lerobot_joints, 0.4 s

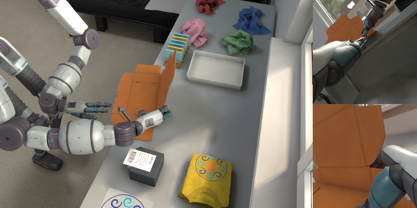R joints 55 23 -32 76 93 -48 -9, 773 -7 758, -21 79 -58, 92 37 17, 89, tips 24 3 154, 30 113 155, 6 113 154. L joints 50 18 -97 102 -52 -108 99, 467 -55 634, 62 23 -75, -74 -17 -65, 35, tips 72 -128 92, 38 -177 119, 6 -189 126. Torso joints 448. Base. Camera 1067 -851 1830, -21 63 -75, 95 32 0
{"right_j1.pos": 54.5, "right_j2.pos": 23.5, "right_j3.pos": -32.2, "right_j4.pos": 76.5, "right_j5.pos": 93.0, "right_j6.pos": -47.9, "right_j7.pos": -8.6, "right_grip.pos": 75, "right_thumb_x.pos": 24.0, "right_thumb_y.pos": 3.1, "right_thumb_z.pos": 153.5, "right_index_x.pos": 29.8, "right_index_y.pos": 112.7, "right_index_z.pos": 154.6, "right_middle_x.pos": 5.6, "right_middle_y.pos": 113.0, "right_middle_z.pos": 154.4, "left_j1.pos": 50.3, "left_j2.pos": 18.2, "left_j3.pos": -96.7, "left_j4.pos": 102.0, "left_j5.pos": -52.5, "left_j6.pos": -107.9, "left_j7.pos": 99.1, "left_grip.pos": 30, "left_thumb_x.pos": 72.4, "left_thumb_y.pos": -127.6, "left_thumb_z.pos": 91.9, "left_index_x.pos": 37.7, "left_index_y.pos": -177.3, "left_index_z.pos": 119.4, "left_middle_x.pos": 6.3, "left_middle_y.pos": -189.3, "left_middle_z.pos": 125.6, "t1.pos": 447.7, "forward.pos": 0.0, "left.pos": 0.0, "turn_left.pos": 0.0}

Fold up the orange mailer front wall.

{"right_j1.pos": 53.7, "right_j2.pos": 22.8, "right_j3.pos": -31.5, "right_j4.pos": 75.5, "right_j5.pos": 93.9, "right_j6.pos": -47.4, "right_j7.pos": -12.8, "right_grip.pos": 78, "right_thumb_x.pos": -4.0, "right_thumb_y.pos": 0.1, "right_thumb_z.pos": 148.5, "right_index_x.pos": 30.0, "right_index_y.pos": 112.8, "right_index_z.pos": 154.6, "right_middle_x.pos": 5.8, "right_middle_y.pos": 112.5, "right_middle_z.pos": 154.3, "left_j1.pos": 45.8, "left_j2.pos": 18.3, "left_j3.pos": -88.5, "left_j4.pos": 95.8, "left_j5.pos": -58.7, "left_j6.pos": -98.5, "left_j7.pos": 99.5, "left_grip.pos": 29, "left_thumb_x.pos": 72.5, "left_thumb_y.pos": -127.6, "left_thumb_z.pos": 91.9, "left_index_x.pos": 37.6, "left_index_y.pos": -176.7, "left_index_z.pos": 119.7, "left_middle_x.pos": 6.8, "left_middle_y.pos": -188.5, "left_middle_z.pos": 126.3, "t1.pos": 447.4, "forward.pos": 0.1, "left.pos": 0.1, "turn_left.pos": 0.0}
